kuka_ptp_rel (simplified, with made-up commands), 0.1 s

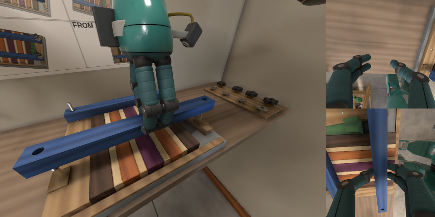R joints 82 45 -64 121 -92 94 85, 335 -64 100, -7 3 -100, -99 -11 6, 24, tips 0 -21 145, 12 20 146, -12 20 147. L joints 124 84 -121 127 -77 63 -28, 363 276 131, 1 -1 -100, 10 -99 1, 44, tips 0 31 145, 12 -30 147, -12 -30 146. Torso joints 478. Base. Head -22 33. Camera 191 -33 211, 78 -31 -55, -37 -93 0

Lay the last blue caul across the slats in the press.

R: PTP_REL {A1 -0.69, A2 -0.18, A3 -0.56, A4 -0.14, A5 -1.01, A6 -0.45, A7 -0.21}
R: GRIP(8.7)
L: GRIP(44.0)
